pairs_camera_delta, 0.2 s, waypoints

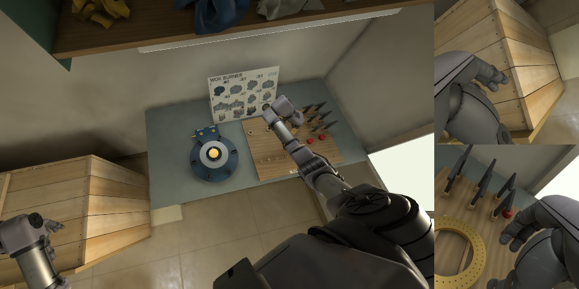R 408 -119 886, 7 36 93, 100 -1 -7, 45, tips 15 17 124, 23 77 125, 5 77 126, -11 40 66, -27 38 59. L -578 346 564, 10 83 56, 56 42 -72, 96, tips 15 12 123, 26 -105 124, 5 -106 125, -16 -106 122, -40 -102 103. Base. Camera 943, 0 -36 -93

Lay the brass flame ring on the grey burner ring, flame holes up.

R: position x=+0 y=+0 z=+0 rotation rx=+0.1 ry=-0.1 rz=+0.0 grip=+1 thumb thumb_x=+0 thumb_y=+0 thumb_z=+0 index index_x=+0 index_y=+0 index_z=+0 middle middle_x=+0 middle_y=+0 middle_z=+0 ring ring_x=+0 ring_y=+0 ring_z=+0 little little_x=+0 little_y=+0 little_z=+0 | L: position x=+0 y=+0 z=+0 rotation rx=-0.2 ry=+0.0 rz=+0.0 | base forward=+0 left=-36 turn_left=+4.2
